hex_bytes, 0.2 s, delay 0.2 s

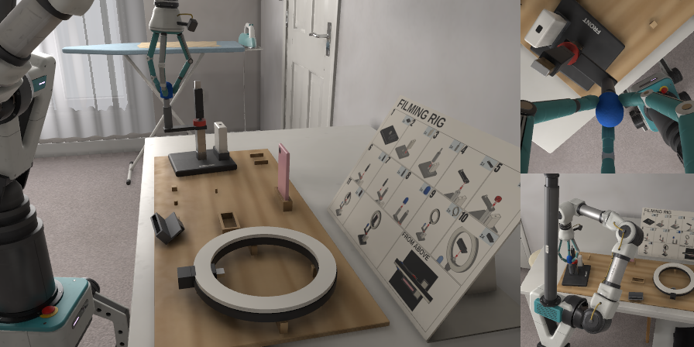R -243 247 1147, -7 100 0, -87 -6 -49, 24, tips 0 -17 199, 18 10 199, -15 10 199. Base. Camera 476, 0 39 92, 100 0 0

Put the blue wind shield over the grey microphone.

8047FF824800800800F28800800800800800800800800800800800800
